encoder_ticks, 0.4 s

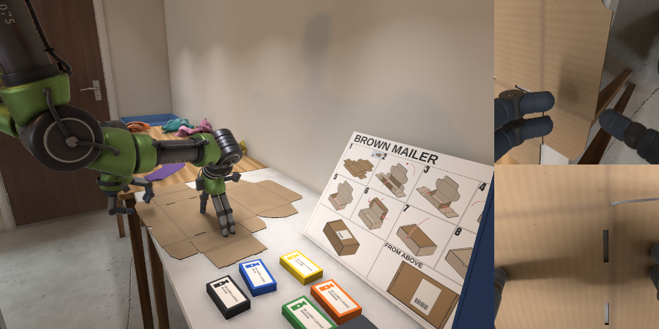R joints -11 5 76 40 -77 91, 477 -75 796, 2 0 -100, 3 -100 0, 126, tips 0 -75 145, 12 75 147, -12 76 146. L joints -34 -22 105 6 -91 36, 318 95 806, 50 2 -87, -87 -3 -50, 36, tips 0 27 129, 12 -26 131, -12 -26 131. Torso joints 737. Base. Camera 139 -773 1222, 51 80 -32, 84 -54 -1
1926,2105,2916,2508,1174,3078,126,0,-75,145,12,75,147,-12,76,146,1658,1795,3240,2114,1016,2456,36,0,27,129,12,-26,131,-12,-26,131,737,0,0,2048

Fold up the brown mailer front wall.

1926,2107,2900,2511,1182,3069,118,0,-75,146,12,70,148,-12,67,148,1663,1798,3238,2114,1013,2451,36,0,26,129,12,-26,131,-12,-27,131,736,0,0,2048
